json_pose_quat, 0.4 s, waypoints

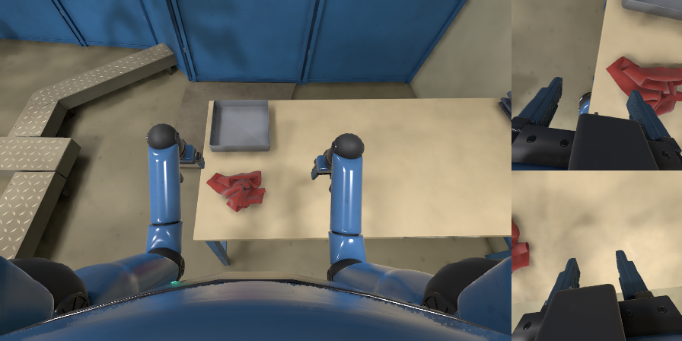R 492 -234 968, 19 2 -98, 5 -100 -1, 54. L 526 239 983, 24 0 -97, 0 -100 0, 94. Base. Head 0 60. Camera 97 -1 1685, 50 0 -87, 0 -100 0
{"right": {"position": [0.492, -0.234, 0.968], "rotation": [0.006, -0.995, -0.024, -0.093], "gripper": 0.054}, "left": {"position": [0.526, 0.239, 0.983], "rotation": [0.001, -0.993, 0.000, -0.122], "gripper": 0.094}, "base": [0.000, 0.000, 0.000], "head": [0.000, 1.049]}

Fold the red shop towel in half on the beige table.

{"right": {"position": [0.466, -0.099, 0.949], "rotation": [0.029, -0.994, -0.073, -0.075], "gripper": 0.051}, "head": [-0.002, 1.049]}
